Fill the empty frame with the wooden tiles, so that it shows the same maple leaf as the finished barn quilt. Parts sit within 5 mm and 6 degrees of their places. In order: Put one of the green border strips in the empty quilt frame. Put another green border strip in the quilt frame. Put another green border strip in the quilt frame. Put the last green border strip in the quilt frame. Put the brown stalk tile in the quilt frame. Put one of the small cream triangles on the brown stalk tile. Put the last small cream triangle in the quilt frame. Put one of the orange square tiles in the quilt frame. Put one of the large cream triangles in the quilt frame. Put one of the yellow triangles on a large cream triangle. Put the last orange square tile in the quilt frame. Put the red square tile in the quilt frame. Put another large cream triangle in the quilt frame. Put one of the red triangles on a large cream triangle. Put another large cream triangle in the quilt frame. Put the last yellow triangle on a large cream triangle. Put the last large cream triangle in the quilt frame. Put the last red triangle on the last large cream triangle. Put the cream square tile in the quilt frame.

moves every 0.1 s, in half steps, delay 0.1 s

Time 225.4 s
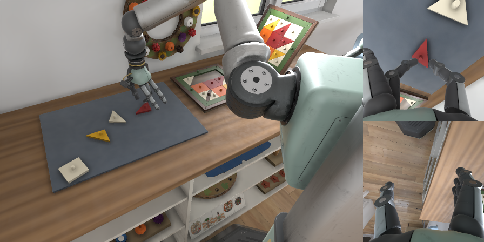C542 R652601426500600500426500567126t500425645i523574647m500574647r477574647e705517372 L461644442500600501415500553022t500521645i523399631m500481647r477397629e524536436

L420498403500486500500
L419500405500486502500
L425504410500486502500
L432508417498488500500
L448510435500490500500
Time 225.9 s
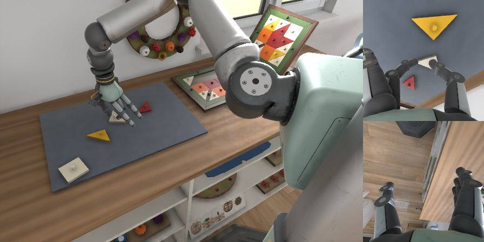C542 R652600426500600500426500567126t500425645i523574647m500574647r477574647e705517372 L437644414500600501408500540022t500521645i523399631m500481647r477397629e502539428

L463510455500492502500
L479506473
L492502487
L499502494
hold
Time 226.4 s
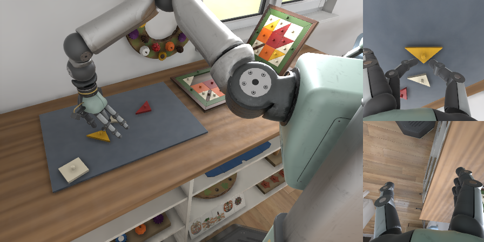C542 R652600426500600500426500567126t500425645i523574647m500574647r477574647e705517372 L428647403500600500406500535022t500521645i523399631m500481647r477397629e491542423

hold
hold
hold
hold
L502504498
L502514500
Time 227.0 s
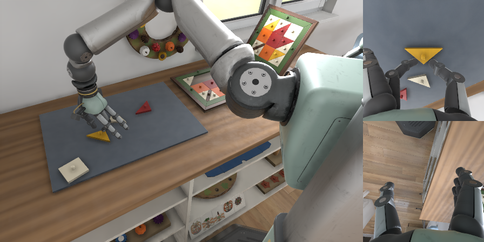C542 R652600426500600500426500567126t500425645i523574647m500574647r477574647e705517372 L428647402500600500406500535022t500521645i523399631m500481647r477397629e491542423

L500520500
L500522498
L500516498
L502510498t500499500i500498498m500502500
L502504498t500495500m500505500
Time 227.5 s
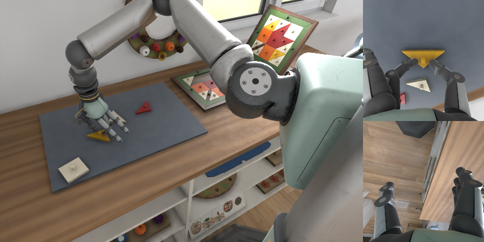C542 R652600426500600500426500567126t500425645i523574647m500574647r477574647e705517372 L428652403500600500406500535022t500521645i523399631m500481647r477397629e490545424

L502502496
Lm500505500
Lt500495500m500505500
Lm500505500
Lt500496500m500505500
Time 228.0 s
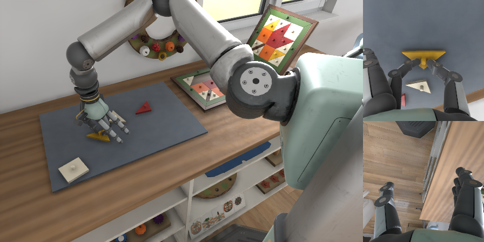C542 R652600426500600500426500567126t500425645i523574647m500574647r477574647e705517372 L428653403500600500406500535010t500515645i523400632m500487647r477397629e490545424

Lt500499500m500502499
Lt500497498i500499499m500506497r500502502
Lt500493497i500502501m500511495r500506505
Lt500492496i500505504m500513494
Li500506505r500506505
Lt500493497i500505504r500506505
L502496498i500503502r500506505
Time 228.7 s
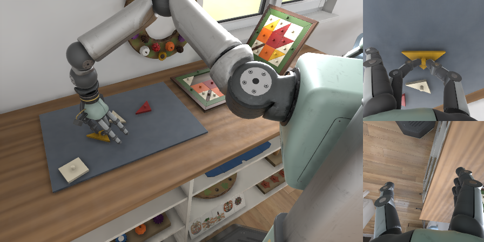C542 R652600426500600500426500567126t500425645i523574647m500574647r477574647e705517372 L428653403500600500406500535007t500514644i523407637m500489646r477403634e490546424

L502488498i500503502r500507505
L502476498
L508464503500502500500i500503502
L516460514500506500500r500503502
L536466535500518500500r500504502
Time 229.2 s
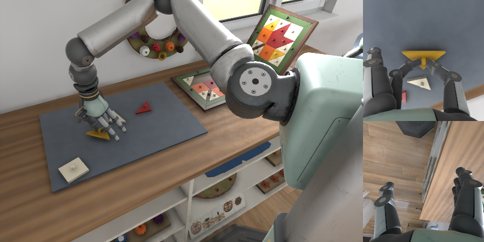C542 R652600426500600500426500567126t500425645i523574647m500574647r477574647e705517372 L429649403500600500406500535007t500514644i523411640m500489646r477411640e492543424

L559476556500528500500
L576486572500534500500
L582494581500538500500r500503502
L586498583500540498500r500504502e587492533
L586498581502540498500
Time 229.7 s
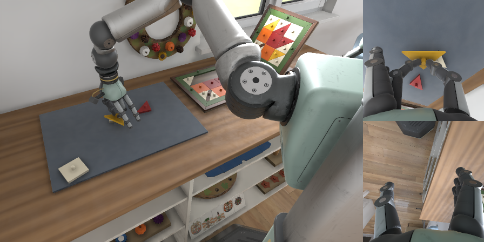C542 R652601426500600500426500567126t500425645i523574647m500574647r477574647e705517372 L444644420499600500419500558007t500514644i523413641m500489646r477415642e510540433

L585498579502538500500
L586498581500540500500
L586496583500540500500r500502501
L586496583500540498500
L584498581502538498500
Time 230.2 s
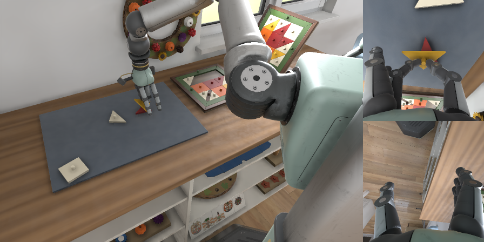C542 R652601426500600500426500567126t500425645i523574647m500574647r477574647e705517372 L467644443500600500446500584007t500514644i523413641m500489646r477419644e533540439

L586498583502540500500
L586496583500540500500
L586496581500538500500
L584498581502538498500e547506496
L584498583502540498500e539506495
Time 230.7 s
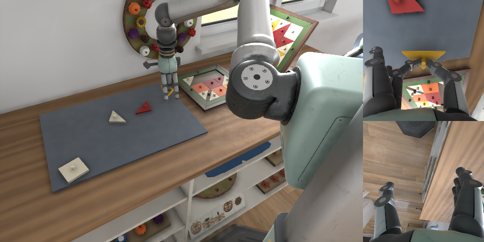C542 R652600426500600500426500567126t500425645i523574647m500574647r477574647e705517372 L489644466500600500479500598007t500514644i523413641m500489646r477421645e552542440

L584498583502540500500e532512498
L584498581500540500500
L577502574500536498500
L570506567502532498500
L552508551502524500500
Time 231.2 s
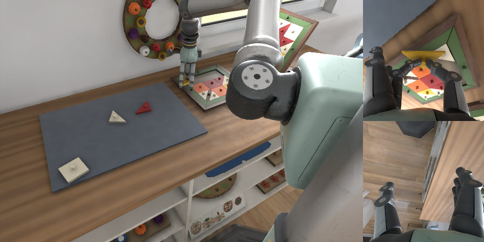C542 R652600426500600500426500567126t500425645i523574647m500574647r477574647e705517372 L511644489500600499516501599007t500514644i523413641m500489646r477421645e560546440

L538508535502518500500
L524506521502510498500
L511504507502504498500
L502500500
hold
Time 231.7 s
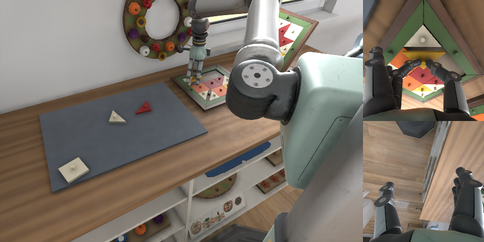C542 R652601426500600500426500567126t500425645i523574647m500574647r477574647e705517372 L521647499500600500530500595007t500514644i523413641m500489646r477421645e561549441

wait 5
L498498498
hold
L498498498
hold
hold
L500508498500502502500
L500518498
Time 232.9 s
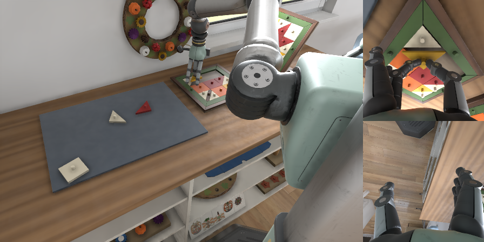C542 R652601426500600500426500567126t500425645i523574647m500574647r477574647e705517372 L520647499500600501530499595007t500514644i523413641m500489646r477421645e561549441

L502522498500502500500
L500518498
L499514496
L499510496t500495498m500509496
L499508496t500498499m500503499
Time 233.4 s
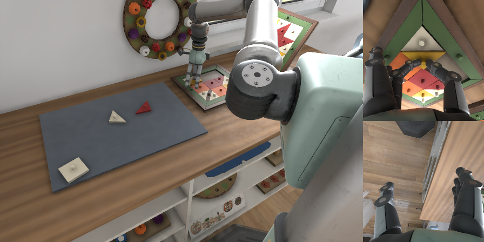C542 R652601426500600500426500567126t500425645i523574647m500574647r477574647e705517372 L520652499500600500532500595007t500514644i523413641m500489646r477421645e561553442

L499504496t500501500m500499500
L499502496
Lt500501500m500499500
L501500496t500501500m500499500
Lt500503500m500497500
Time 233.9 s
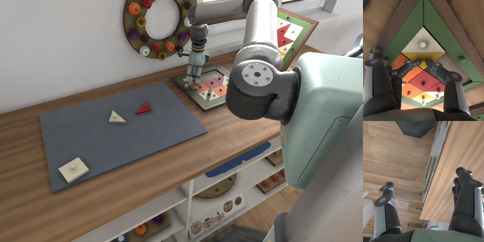C542 R652600426500600500426500567126t500425645i523574647m500574647r477574647e705517372 L520654499500600500532500595010t500515644i523413641m500487646r477421645e561553443

L500496498t500506500i500495497m500493500r500492496
L500494498t500507500i500492494m500492500r500486492
Lt500504500i500489492m500495500r500483489
Li500490492m500498500r500486490
Li500492493r500491493
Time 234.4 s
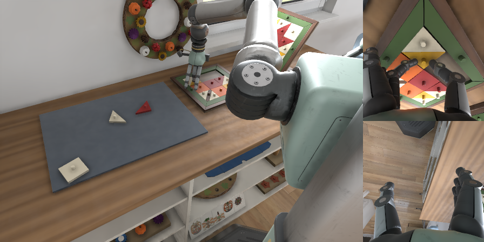C542 R652600426500600500426500567126t500425645i523574647m500574647r477574647e705517372 L520653499500600500532500595023t500521644i523406637m500480646r477409639e561553442

Li500495496m500501500r500493494
L500496498r500495496
L500486498
L499476496500498500500i500496496
L493464491500494500500i500497497
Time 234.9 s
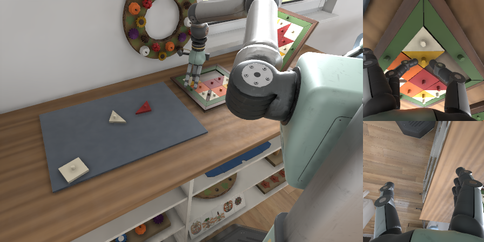C542 R652601426500600500426500567126t500425645i523574647m500574647r477574647e705517372 L520652499500600500532500595023t500521644i523400631m500481646r477397629e561553442

L482460484500488500500
L460466465500472500500i500496497
L435478443500456500500e479468493
L416488429500444500500i500497497
L409496422498438500500i500499499
